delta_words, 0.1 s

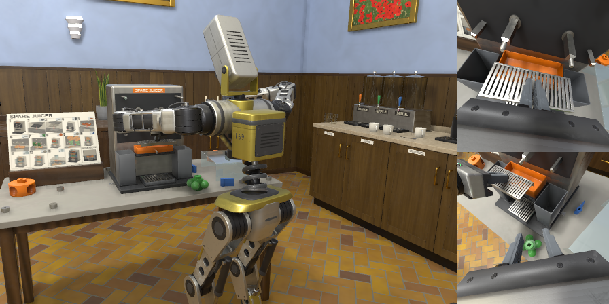R -123 278 1746, -62 76 19, 29 0 96, 40. L -351 314 1745, -36 61 70, 89 0 45, 5. Base. Camera 565, 0 21 98, 100 -2 0

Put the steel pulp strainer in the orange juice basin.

R down 1 L left 14 down 4 away 25 tipaway 0 close 5 B500500500
